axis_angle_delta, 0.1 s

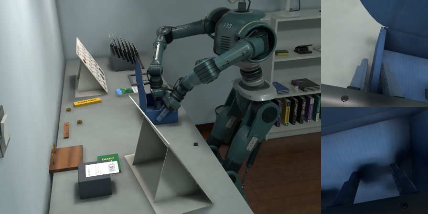R 450 -48 15, 0 0 -100, 0 -100 0, 60. L 474 109 39, 68 2 -73, 0 -100 -3, 26. Base. Camera 750 1673 786, -17 -90 -40, -98 20 -4

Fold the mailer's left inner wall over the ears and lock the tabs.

right position: -0.1 -0.1 -1.2; rotation: 0.97 0.18 0.18 1.0; gripper: 6.0
left position: 0.1 0.1 -0.2; rotation: 0.05 0.99 0.10 0.1
